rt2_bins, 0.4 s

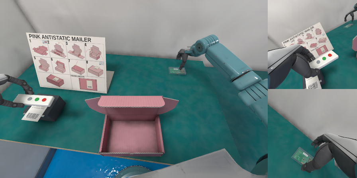R 630 -439 88, 7 10 -99, 95 -32 3, 76, tips 15 1 124, 21 92 126, 4 92 125. L 453 294 216, -2 -30 -95, -95 32 -7, 33, tips 14 -22 124, 21 -70 125, 4 -70 126. Base. Head -14 52. Camera 145 -19 547, 60 -15 -78, -25 -97 0

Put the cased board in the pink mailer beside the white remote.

0 136 128 114 130 128 127 53 128 128 128 128 128 128 128 128 128 92 80 94 120 132 72 207 128 128 128 128 128 128 128 128 128 128 128 128 128 128
